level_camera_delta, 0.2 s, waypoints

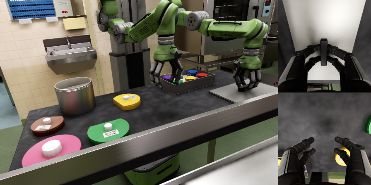R 92 252 685, 0 100 0, -90 0 -43, 54, tips 19 -35 147, 18 35 146, -18 35 147, -18 -35 147. L 476 343 797, 0 100 0, -41 0 91, 11, tips 19 11 146, 18 -16 146, -18 -16 146, -18 12 146. Base. Camera 376, -3 39 92, 100 7 0

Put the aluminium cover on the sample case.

R500500500500501500501i500500500m500501500r500500500 L500466499500501500489t500475486i500536479m500535480r500467480 B499500500
